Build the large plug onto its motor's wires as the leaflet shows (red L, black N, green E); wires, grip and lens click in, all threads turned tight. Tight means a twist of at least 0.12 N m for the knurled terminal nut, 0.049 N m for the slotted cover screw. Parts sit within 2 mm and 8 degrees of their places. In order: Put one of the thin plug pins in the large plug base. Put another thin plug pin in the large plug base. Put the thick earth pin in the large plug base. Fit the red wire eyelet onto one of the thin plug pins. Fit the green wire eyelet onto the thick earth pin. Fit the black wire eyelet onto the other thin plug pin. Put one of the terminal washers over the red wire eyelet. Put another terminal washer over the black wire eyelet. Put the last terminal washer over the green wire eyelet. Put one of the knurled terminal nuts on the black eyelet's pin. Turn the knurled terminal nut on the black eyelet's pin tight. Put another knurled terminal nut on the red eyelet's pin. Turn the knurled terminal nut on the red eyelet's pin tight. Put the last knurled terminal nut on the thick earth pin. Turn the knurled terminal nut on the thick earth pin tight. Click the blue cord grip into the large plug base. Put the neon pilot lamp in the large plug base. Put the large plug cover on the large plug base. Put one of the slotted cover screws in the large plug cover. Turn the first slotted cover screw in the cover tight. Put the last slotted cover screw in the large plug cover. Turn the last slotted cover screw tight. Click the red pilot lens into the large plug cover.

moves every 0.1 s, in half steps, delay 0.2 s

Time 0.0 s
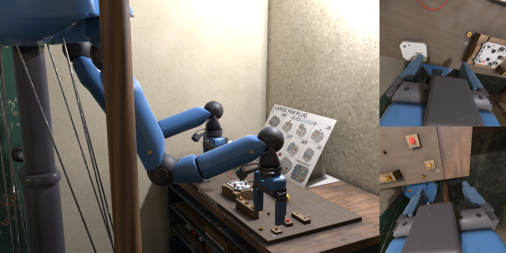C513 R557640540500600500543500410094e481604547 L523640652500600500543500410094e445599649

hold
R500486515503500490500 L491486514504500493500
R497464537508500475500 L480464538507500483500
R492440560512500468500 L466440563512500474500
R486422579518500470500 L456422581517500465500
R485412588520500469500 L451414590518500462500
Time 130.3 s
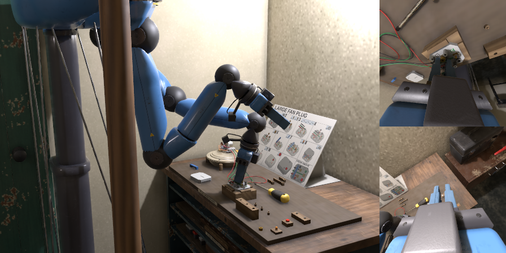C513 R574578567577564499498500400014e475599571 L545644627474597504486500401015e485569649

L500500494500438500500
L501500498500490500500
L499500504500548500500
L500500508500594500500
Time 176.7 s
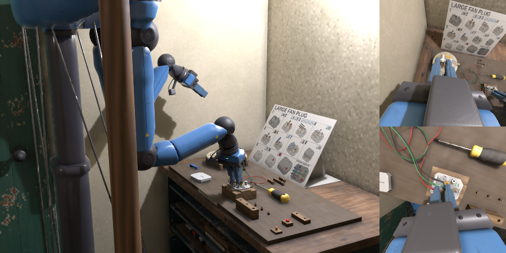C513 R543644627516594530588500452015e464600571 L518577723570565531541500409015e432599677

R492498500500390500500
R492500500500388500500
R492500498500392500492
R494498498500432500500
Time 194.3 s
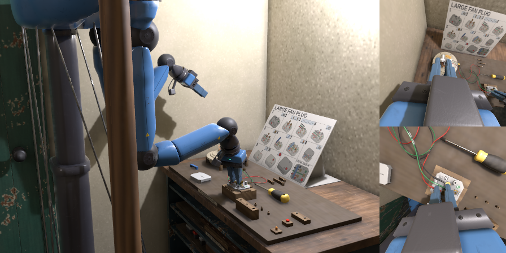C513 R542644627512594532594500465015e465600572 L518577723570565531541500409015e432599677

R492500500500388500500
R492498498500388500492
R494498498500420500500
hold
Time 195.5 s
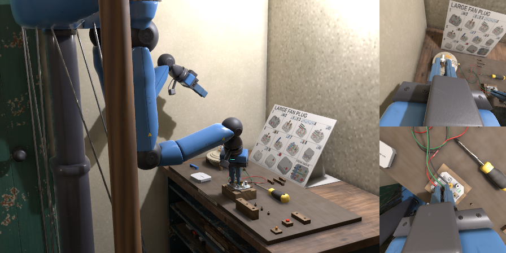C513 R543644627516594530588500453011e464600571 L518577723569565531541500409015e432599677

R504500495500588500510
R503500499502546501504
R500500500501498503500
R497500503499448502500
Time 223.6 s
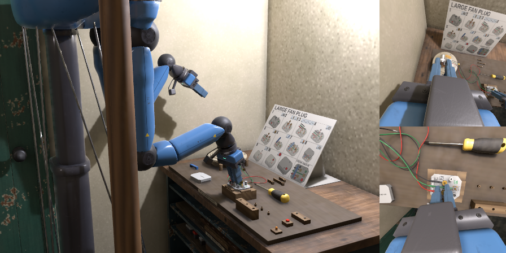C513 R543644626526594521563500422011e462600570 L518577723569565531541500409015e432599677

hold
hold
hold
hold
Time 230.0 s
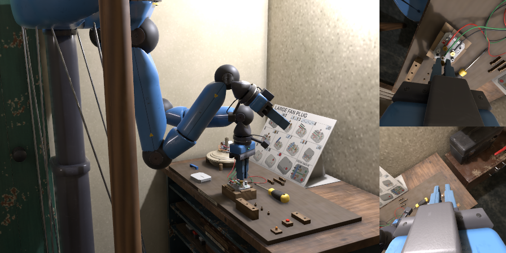C513 R574578567577564499499500400014e475599571 L547641619499600501567500574011e473580649

hold
hold
hold
hold
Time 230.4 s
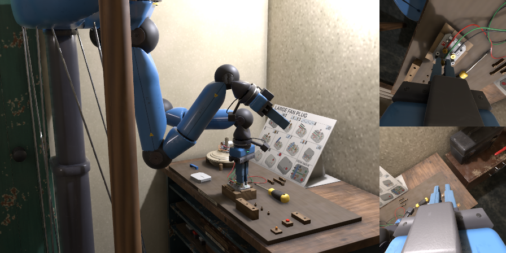C513 R574578568577564499499500400014e475599571 L547642620499600500567500574011e473580649

hold
L502504501
L503506499
L501506498
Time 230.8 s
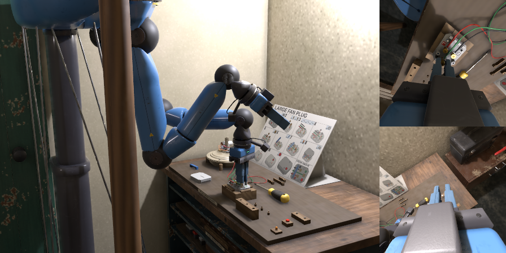C513 R574578567577564499499500400014e475599571 L547642620499600500567500574011e473580649

L500508500
hold
L500500500
hold
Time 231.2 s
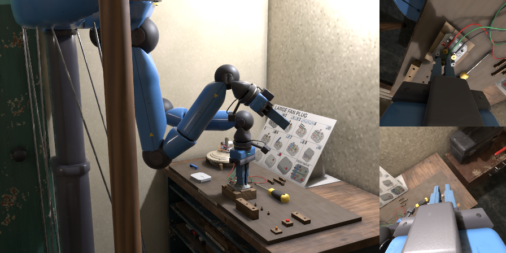C513 R574578567577564499499500400014e475599571 L547644620499600500567500574011e473580649

hold
L500502500501506498500
L500504500501522498500
L500502500500558500500
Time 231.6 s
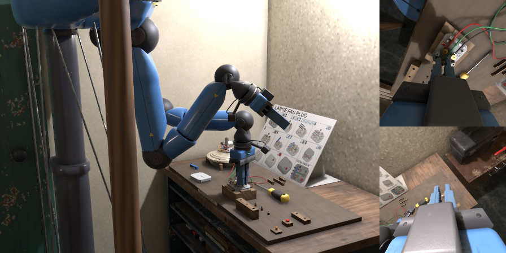C513 R574578567577564499499500400014e475599571 L547644620500600500569500573011e473580649

L500500500500592500500
L500500500500606500500
L500500500499610502500
L500500500499610502500
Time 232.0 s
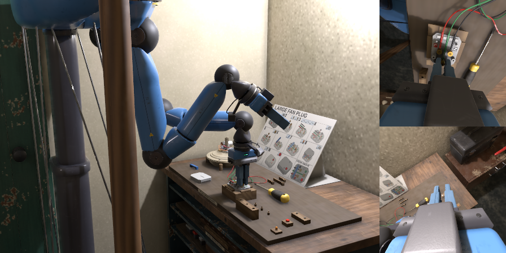C513 R574578567577564499499500400014e475599571 L547644620500600500598499520011e473580649

L500500500500610500500
L500500500500610500500
L500500500500610500500
L501500498500612500500
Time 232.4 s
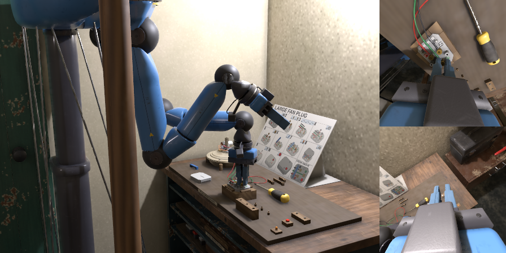C513 R574578567577564499499500400014e475599571 L548644620500600500580500441011e473580649

L501500498500612500500
L498500499499610502500
L498500499499610502500
L500500500500610500500
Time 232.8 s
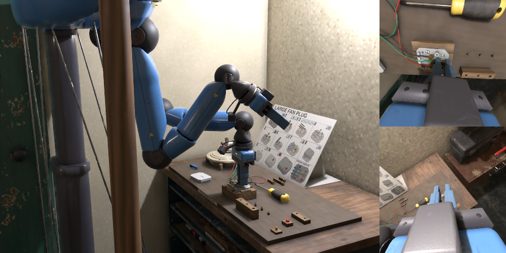C513 R574578567577564499499500400014e475599571 L548644619500600500508500400011e473580649

L500500500500610500500
L498500499500610500500
L498500499500610500500
L498500499500612500500
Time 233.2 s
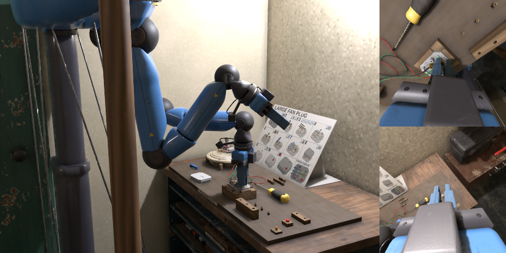C513 R574578567577564499499500400014e475599571 L548644619500600500431500427011e474580649

L498500499500612500500
L500500500500610500500
L500500500500610500500
L500500500500610500500
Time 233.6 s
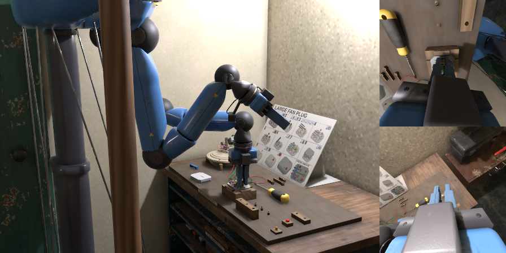C513 R574578567577564499499500400014e475599571 L547644619500600500400500504011e473580649

L500500500500610500500
L500500500498610499500
L500500500498610499500
L500500500500610500500
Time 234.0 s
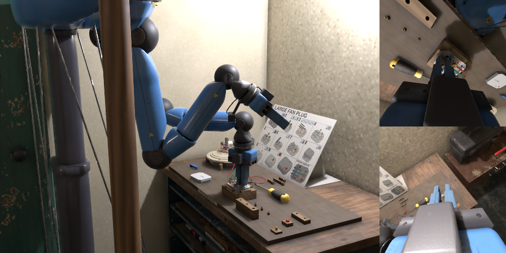C513 R574578567577564499499500400014e475599571 L547644619500600500436500577011e473580649

L500500500500604500500
L500500500500564500500
L500500500500522500500
hold
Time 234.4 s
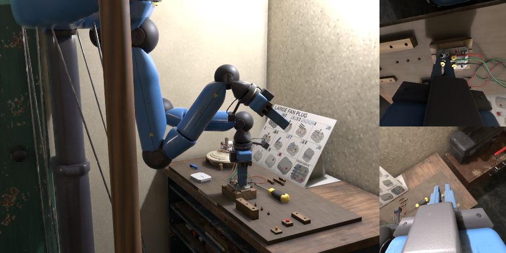C513 R574578567577564499499500400014e475599571 L547644619500600500500500600011e473580649

hold
L500498500498498499510
L500498500498488499504
L500498500500448500500
L500498500502408501500
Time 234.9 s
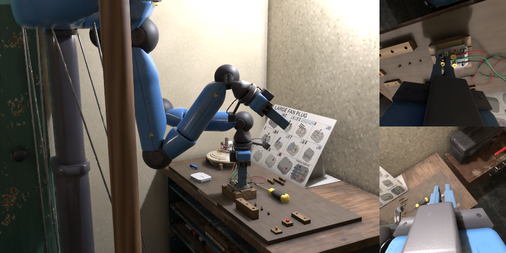C513 R574578567577564499499500400014e475599571 L547644619500600500500500600013e473580649

L500500500500392500500
L501500498500390500500
L500500500500388500500
L500500500500388500500
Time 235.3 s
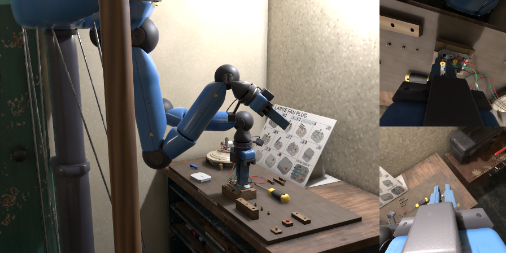C513 R574578567577564499499500400014e475599571 L547644619500600500437500578015e473580649

L500500500500388500500
L500500500500388500500
L500500500500390500500
L500500500500390500500
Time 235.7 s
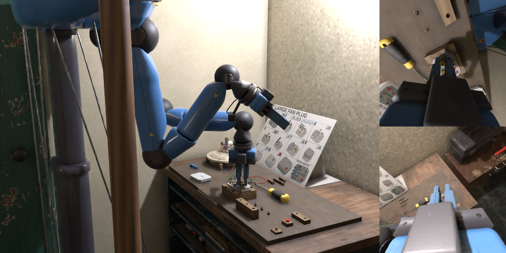C513 R574578567577564499499500400014e475599571 L548644619500600500400500504015e473580649

L500500500500388500500
L500500500500388500500
L500500500500390500500
L500498500500390500500
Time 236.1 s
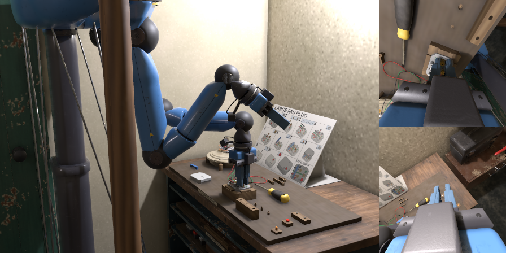C513 R574578567577564499499500400014e475599571 L548644619500600500432500427015e473580649

L499498502500388500500
L499500502500388500500
L498500499500388500500
L498500499498390499500
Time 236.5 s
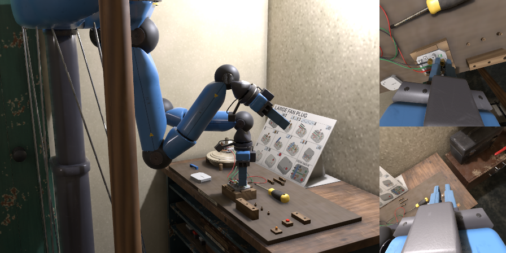C513 R574578567577564499499500400014e475599571 L548644619500600500510500400015e473580649

L500500500498388499500
L500500500500388500500
L500500500500390500500
L500500500500390500500
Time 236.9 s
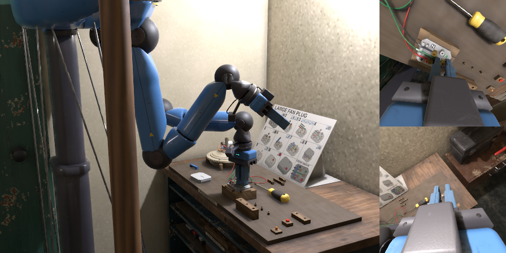C513 R574578567577564499499500400014e475599571 L548644619500600500581500442015e473580649

L500500500500388500500
L498500499500388500500
L498500499500388500500
L500500500500398500492
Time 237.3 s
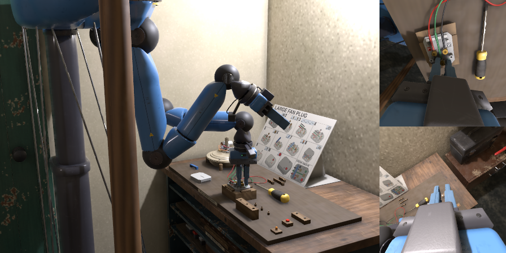C513 R574578567577564499499500400014e475599571 L548645619500600500597500523015e473580649

L500498500500440500500
L500498500500490500500
L500500500500546500500
L500500500500592500500
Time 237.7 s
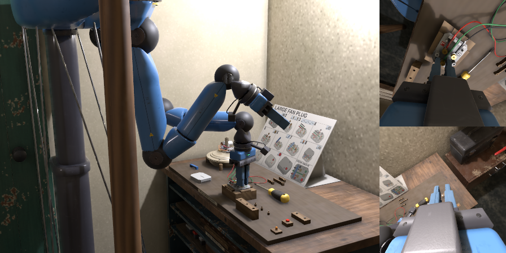C513 R574578567577564499499500400014e475599571 L547645619500600500569500572015e473580649

L500500500500610500500
L500500500500612500500
L500500500500612500500
L500500500500610500500
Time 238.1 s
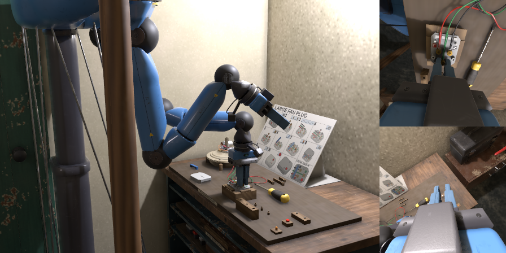C513 R574578567577564499499500400014e475599571 L547644619500600500599500513011e473580649

L500500500500610500500
L500500500500612500500
L500500500500612500500
L500500500500612500500
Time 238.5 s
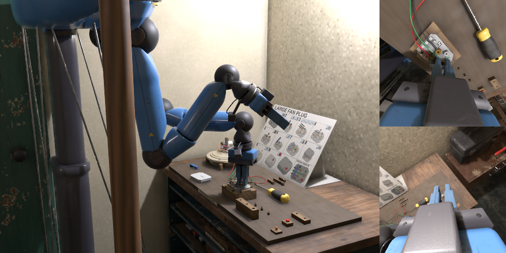C513 R574578567577564499499500400014e475599571 L547645619500600500576500435011e473580649

L500500500500612500500
L500500500500610500500
L500500500499610502500
L500500500499612502500
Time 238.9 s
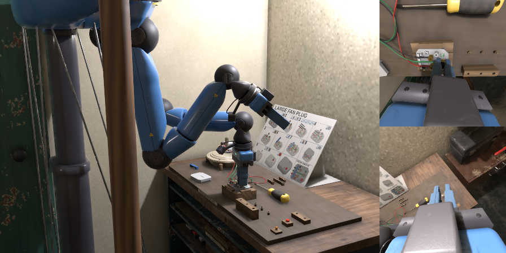C513 R574578567577564499499500400014e475599571 L547645619500600500500500400011e473580649

L500500500500612500500
L500500500500612500500
L500500500500612500500
L500500500500612500500
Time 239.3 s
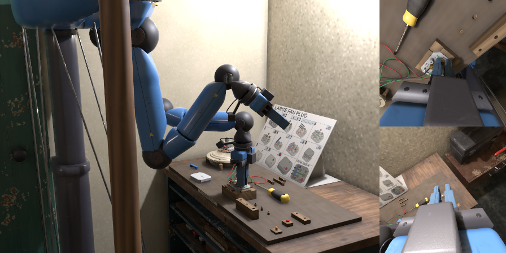C513 R574578567577564499499500400014e475599571 L547645620500600500425500434011e473580649

L500500500500612500500
L500500500500610500500
L498500499500610500500
L498500499500612500500
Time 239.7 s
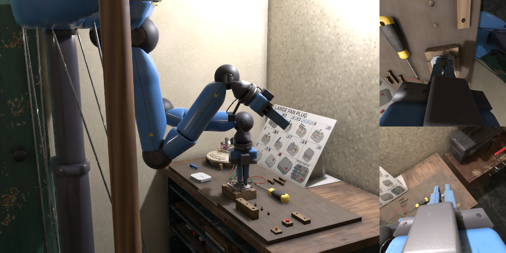C513 R574578567577564499499500400014e475599571 L548645620500600500401500513011e474580649

L500500500500612500500
L500500500498612499500
L500500500498612499500
L498500499500604500500
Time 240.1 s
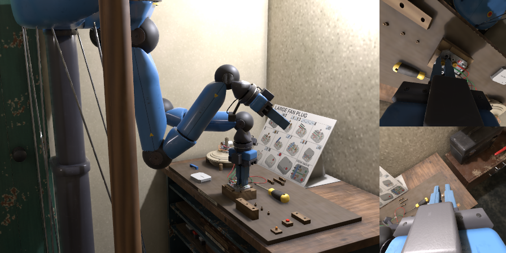C513 R574578567577564499499500400014e475599571 L548645619500600500445500583011e473580649

L498500499500564500500
hold
R498498499 L500500500500502500500
hold
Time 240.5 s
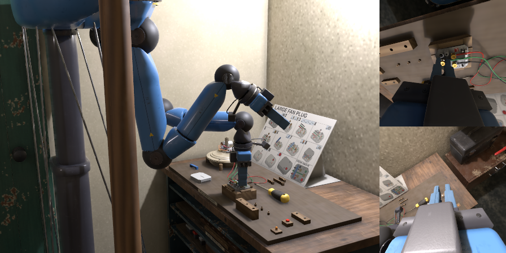C513 R574578567577564499499500400014e475599571 L548645619500600500502500600011e473580649

L500500500500500500510
L500500500500498500504
L500500500500488500500
L498500499500448500500
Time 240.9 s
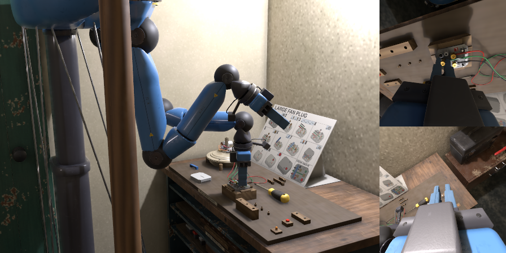C513 R574578567577564499499500400014e475599571 L548645619500600500502500600011e473580649

L498500499500408500500
L500500500500392500500
L500500500500390500500
L500498500500388500500
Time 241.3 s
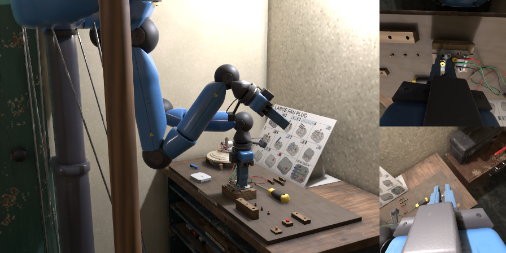C513 R574578567577564499499500400014e475599571 L547645619500600500455500589015e473580649

L500498500500388500500
L500500500500390500500
L500500500500390500500
L500500500500388500500
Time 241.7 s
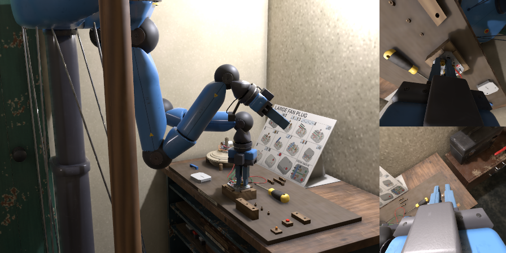C513 R574578567577564499499500400014e475599571 L547645619500600500403500525015e473580649

L500500500500388500500
L500498500500388500500
L500498500500390500500
L500500500500390500500
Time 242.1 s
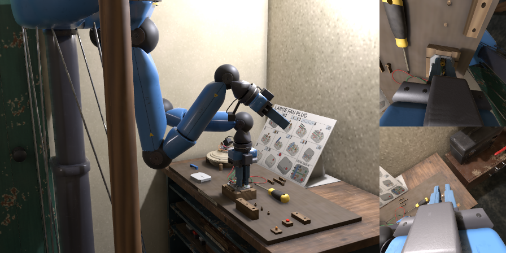C513 R574578567577564499499500400014e475599571 L547645619500600500418500443015e473580649

L498500499500388500500
L500500500500388500500
L500500500500390500500
L500498500498388499500
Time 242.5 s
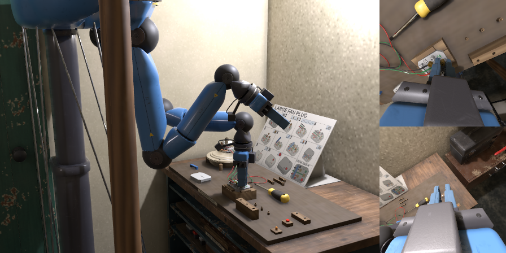C513 R574578567577564499499500400014e475599571 L547645619500600500488500401015e473580649

L498498499498388499500
L499500502500388500500
L500500500500388500500
L500500500500390500500
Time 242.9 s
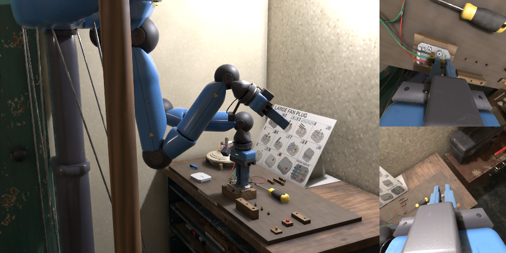C513 R574578567577564499499500400014e475599571 L547645619500600500567500426015e473580649

L500500500500390500500
L500500500500388500500
L500498500500388500500
L498498499500390500500
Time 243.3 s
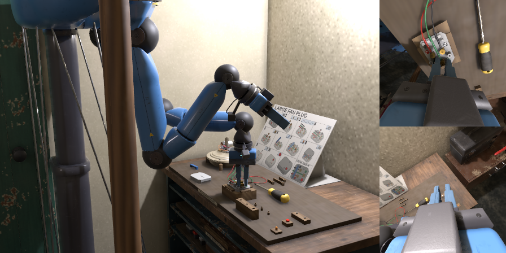C513 R574578567577564499499500400014e475599571 L548645619500600500600500502015e473580649

L498500499500398500492
L500500500500440500500
L500500500500490500500
L500500500500546500500
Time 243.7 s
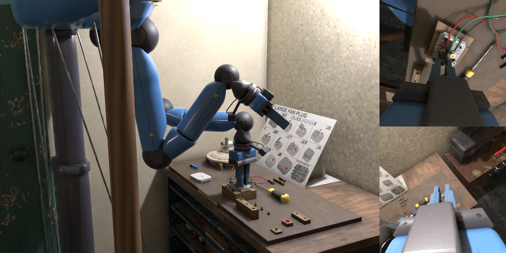C513 R574578567577564499499500400014e475599571 L547645619500600500571500571015e473580649

L500500500500590500500
L500500500500610500500
L500500500500612500500
L500500500500612500500
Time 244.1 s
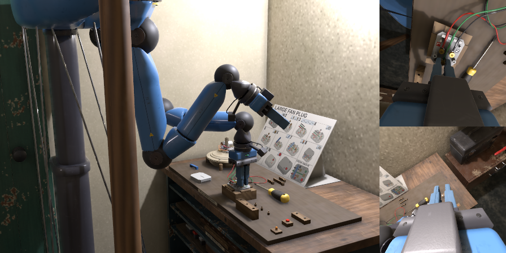C513 R574578567577564499499500400014e475599571 L547645619500600500594500534011e474580649

L500500500500610500500
L500500500500610500500
L500500500500612500500
L500500500500612500500
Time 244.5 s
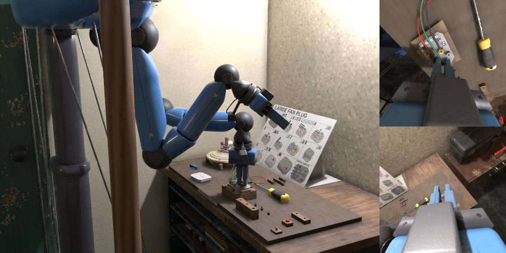C513 R574578567577564499499500400014e475599571 L547645619500600500592500462011e473580649

L500500500500612500500
L500500500500612500500
L500500500500612500500
L500500500500612500500
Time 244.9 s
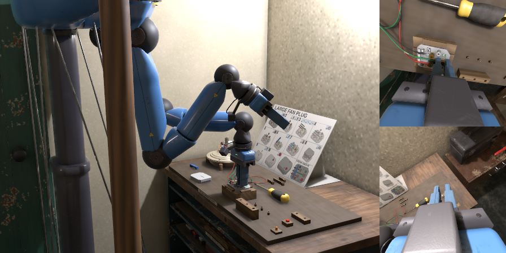C513 R574578567577564499499500400014e475599571 L547645619500600500521500402011e473580649

L500500500500610500500
L500500500500610500500
L500500500500612500500
L501500498500612500500
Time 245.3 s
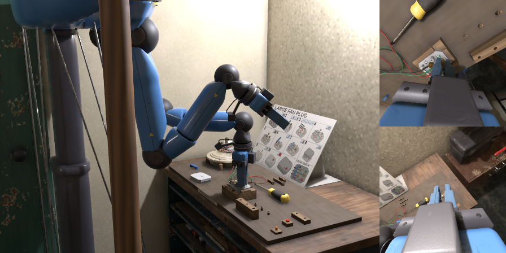C513 R574578567577564499499500400014e475599571 L547645620500600500441500419011e473580649

L501500498500610500500
L501500498500612500500
L500500500500612500500
L500500500500610500500
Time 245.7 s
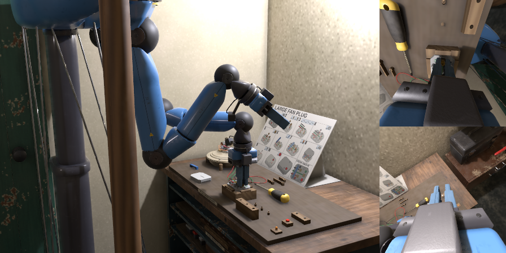C513 R574577567577564499499500400014e475599571 L547645620500600500402500481011e473580649

L498500499500610500500
L498500499500612500500
L498500499500612500500
L498500499500612500500
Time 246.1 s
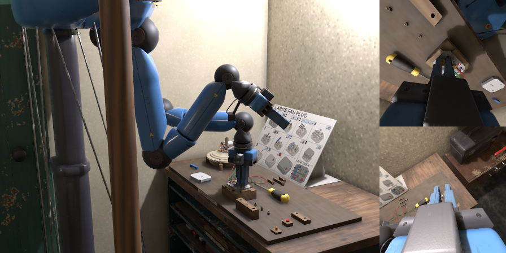C513 R574578567577564499499500400014e475599571 L548645619500600500428500569011e473580649

L498500499500604500500
L498500499499564502500
L498500499499522502500
hold
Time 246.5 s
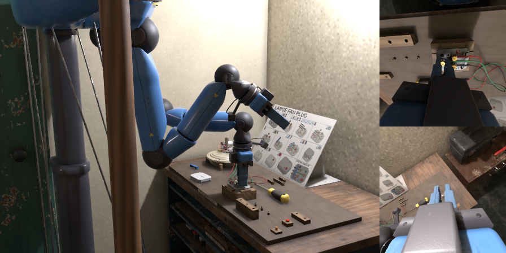C513 R574578567577564499499500400014e475599571 L548645619500600500498500600011e473580649

hold
L498500499500496500510
L498500499500486500504
L498500499500450500500
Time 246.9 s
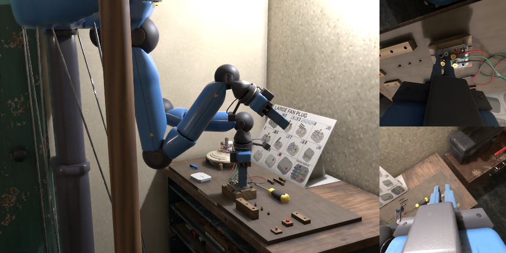C513 R574578567577564499499500400014e475599571 L548645619500600500502500600011e473580649

L500500500500410500500
L500498500500392500500
L500498500500388500500
L500500500500388500500
